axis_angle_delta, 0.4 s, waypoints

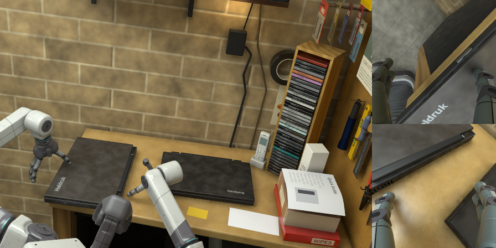R 631 359 48, 14 71 -69, 96 8 28, 126, tips 0 -75 146, 12 74 147, -12 74 147. L 377 633 38, 17 5 -98, 98 -8 16, 126, tips 0 76 145, 12 -74 147, -12 -74 147. Camera -223 -662 1073, 62 61 -49, 74 -66 12

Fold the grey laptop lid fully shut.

right position: 0.0 0.1 -0.1; rotation: -0.53 0.79 -0.31 0.1; thumb: 0.0 0.0 0.0; index: 0.0 0.0 0.0; middle: 0.0 0.0 0.0
left position: 0.1 0.6 0.9; rotation: -0.62 0.63 0.46 3.0; thumb: 0.0 -0.5 0.2
